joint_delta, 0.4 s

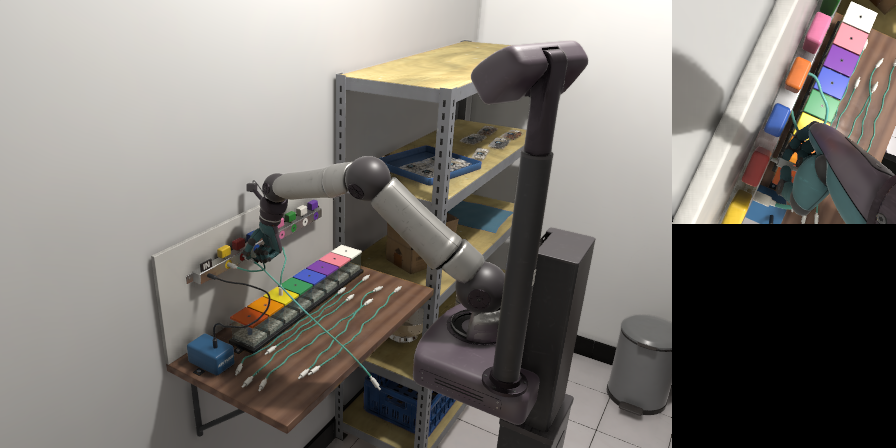R joints -15 50 -30 64 34 61 85, 715 53 1067, 30 67 -68, -3 -70 -71, 0, tips 14 37 106, 18 56 109, 6 46 62, -10 44 55, -22 42 51. Torso joints 759. Base. Camera -328 1153 1854, 51 -76 -41, -83 -56 0

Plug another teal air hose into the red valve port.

R494485500525498490493500t505512494i503486491m500500500r500500500l500500500 B500500500
